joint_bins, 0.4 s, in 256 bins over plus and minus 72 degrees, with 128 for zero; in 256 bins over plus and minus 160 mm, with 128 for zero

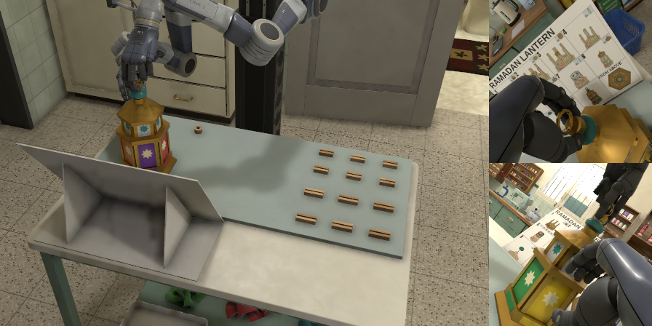R joints 73 5 -58 117 63 -60 -48, 491 -139 983, 56 41 -72, 58 42 69, 50, tips 14 15 124, 21 79 125, 4 79 125, -12 80 122, -27 82 109. L joints -10 90 -58 60 37 -101 59, 584 -82 1114, 0 1 -100, -100 -8 -1, 17, tips 15 -31 124, 24 -64 125, 6 -62 125, -10 -40 61, -21 -40 55. Torso joints 568. Base. Camera 1598 582 1813, -73 -27 -63, -35 94 1

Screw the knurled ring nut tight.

128 127 128 128 128 128 127 133 128 128 128 128 128 128 128 128 128 128 128 128 128 128 128 142 121 143 128 165 153 40 3 128 126 127 128 129 128 128 129 128 128 127 126 128 127 126 130 128 128 128
